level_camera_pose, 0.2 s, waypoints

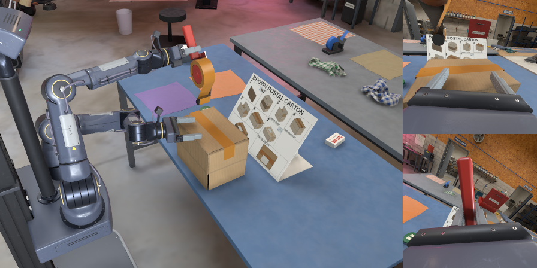R -16 620 1337, 86 1 50, 42 -57 -71, 22. L -18 868 1165, 97 8 25, 25 0 -97, 100. Base. Camera 1083, 0 61 79, 100 -1 0
R496655584586501550542443429022 L496717541597508525525500403100 B500500500

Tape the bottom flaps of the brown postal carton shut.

R504657575586503550544446428000
